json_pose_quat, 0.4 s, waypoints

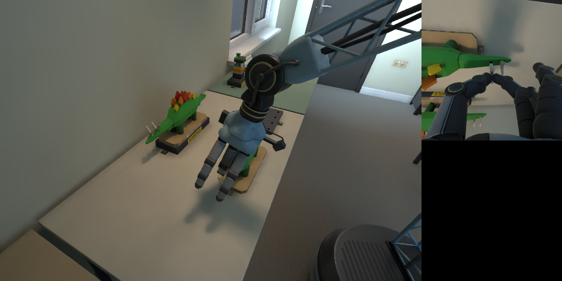R 808 63 138, 26 -1 -96, 33 94 8, 0, tips 0 -11 174, 30 94 176, 0 9 177, -30 95 176. Base. Camera 808 509 569, 8 -79 -61, -99 -12 2
{"arm": {"position": [0.808, 0.063, 0.138], "rotation": [0.132, 0.172, 0.976, 0.017], "gripper": 0.000, "thumb": [0.000, -0.011, 0.174], "index": [0.030, 0.094, 0.176], "middle": [0.000, 0.009, 0.177], "ring": [-0.030, 0.095, 0.176]}, "base": [0.000, 0.000, 0.000]}

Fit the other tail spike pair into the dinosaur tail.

{"arm": {"position": [0.809, 0.062, 0.133], "rotation": [0.130, 0.165, 0.977, 0.025], "thumb": [0.000, 0.025, 0.150], "middle": [0.000, -0.043, 0.134]}}
